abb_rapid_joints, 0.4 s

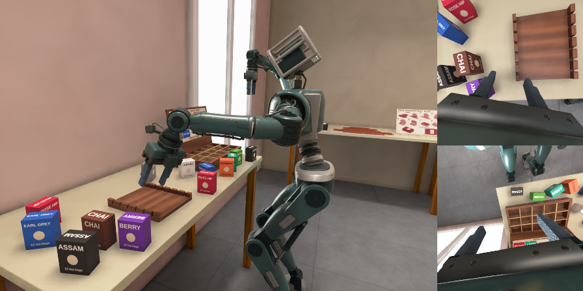R joints 155 46 -110 111 -39 102 -118, 298 -187 400, 0 0 -100, 0 100 0, 110. L joints 114 100 -108 80 -90 70 -45, 380 673 137, 42 7 -91, -35 -91 -23, 60. Torso joints 348. Base. Camera -45 1246 405, 34 -91 -22, -93 -36 2
T_ROB_R: MoveAbsJ [155.3,45.8,-110.2,110.6,-39.2,102.3,-117.7], vmax, fine, tool0;
T_ROB_R: g_MoveTo 110.0;
T_ROB_L: MoveAbsJ [114.0,100.2,-108.1,79.7,-90.2,70.1,-44.7], vmax, fine, tool0;
T_ROB_L: g_MoveTo 59.8;
Set_torso [347.7];
Set_base [0.0,0.0,0.0];

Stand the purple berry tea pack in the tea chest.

T_ROB_L: MoveAbsJ [112.5,96.6,-108.6,63.1,-82.6,66.8,-41.7], vmax, fine, tool0;
Set_base [0.2,-0.1,0.0];
